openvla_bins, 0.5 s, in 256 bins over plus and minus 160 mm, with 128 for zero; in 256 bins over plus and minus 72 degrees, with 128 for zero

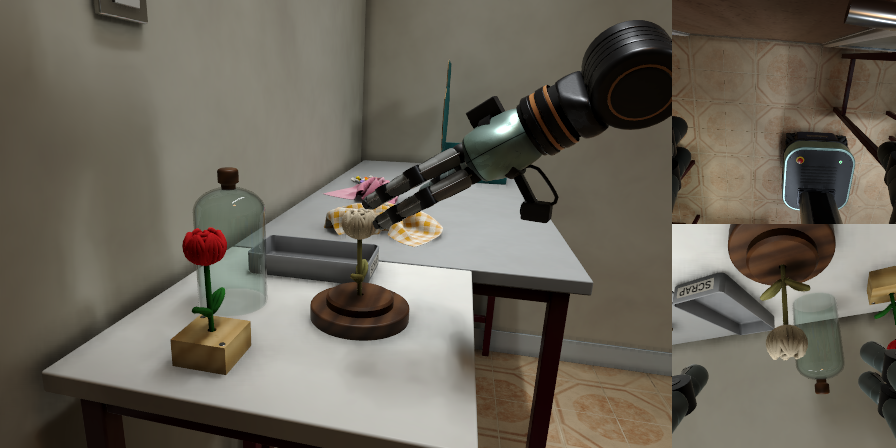R 81 -29 533, -70 40 59, -55 22 -80, 106, tips 0 -62 146, 12 60 147, -12 61 147. L -254 6 70, -2 96 27, 23 -25 94, 126, tips 0 75 145, 12 -74 147, -12 -74 147. Camera 1073, 2 -96 -27

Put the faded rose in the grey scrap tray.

102 142 147 128 128 128 143 128 137 128 128 114 128 128 113 128 128 128 128 128 128 128 255 128 128 128 128 128 128 128 128 128
